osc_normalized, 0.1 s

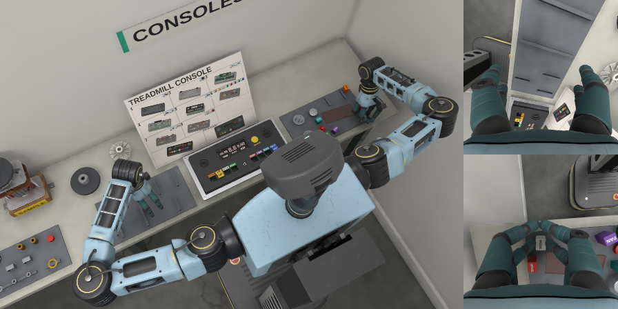R 308 -510 42, -37 2 -93, 6 100 0, 0, tips 19 -9 129, 19 6 128, -19 15 131, -19 -15 131. L 367 342 131, 0 0 -100, 96 28 0, 112, tips 19 66 131, 19 -66 131, -19 -66 131, -19 66 131. Base. Camera -118 263 1435, 34 -17 -92, -45 -89 0

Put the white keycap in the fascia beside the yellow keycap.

[0.002, 0.018, 0.102, 0.001, 0.001, -0.013, 0.76, 0.000, 0.000, 0.000, 0.000, 0.000, 0.000, 0.000, 0.000, 0.000, 0.000, 0.000, 0.000, 0.000, 0.000, 0.000, 0.000, 0.000, 0.000, -1.00, 0.000, 0.000, 0.000, 0.000, 0.000, 0.000, 0.000, 0.000, 0.000, 0.000, 0.000, 0.000, 0.000, 0.000, 0.000]
